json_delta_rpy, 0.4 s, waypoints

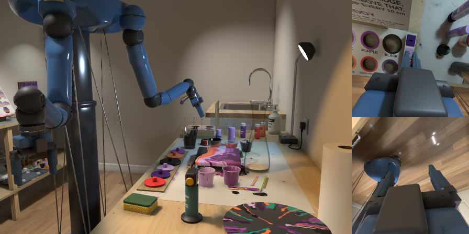R 363 -499 132, 0 0 -100, 1 -100 0, 94. L 232 680 152, 39 17 -91, 40 -92 0, 9. Base. Camera 1161 -898 426, -58 80 -15, 81 59 -1

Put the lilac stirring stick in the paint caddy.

{"right": {"position": {"x": 0.1, "y": 0.0, "z": -0.1}}, "left": {"position": {"x": 0.3, "y": -0.2, "z": -24.2}, "grip": 0.25}}
